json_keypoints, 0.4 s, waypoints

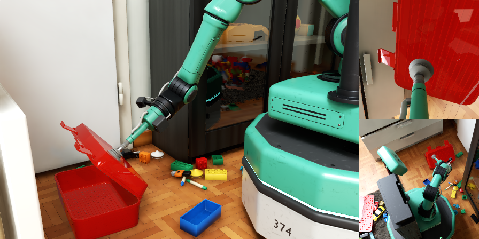R 352 510 181, -10 86 -50, 19 -48 -86, 0. Camera -381 799 548, 78 -53 -33, -56 -83 0
{"arm": {"points": [363.9, 407.3, 241.5, 349.9, 515.1, 189.8, 353.7, 505.5, 172.7]}}

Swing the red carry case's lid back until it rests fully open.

{"arm": {"points": [359.6, 359.3, 211.9, 345.3, 478.0, 197.3, 349.4, 474.4, 178.1]}}
